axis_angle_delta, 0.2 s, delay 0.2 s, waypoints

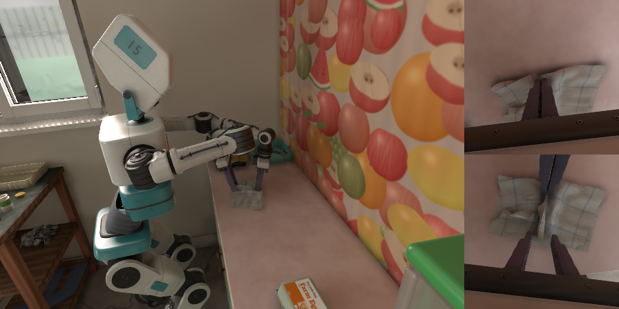R 414 0 36, 22 -11 -97, -44 -90 0, 39. L 512 -45 22, -17 8 -98, -44 -90 1, 2. Base. Camera 62 -1010 701, 30 85 -43, 93 -36 -8

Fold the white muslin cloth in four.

right position: -1.7 -0.2 0.5; rotation: 0.41 0.91 0.00 6.1; gripper: 4.4
left position: 0.0 0.0 0.0; rotation: 0.95 0.29 -0.06 0.2; gripper: 0.0
base: 0.0 0.0 0.0
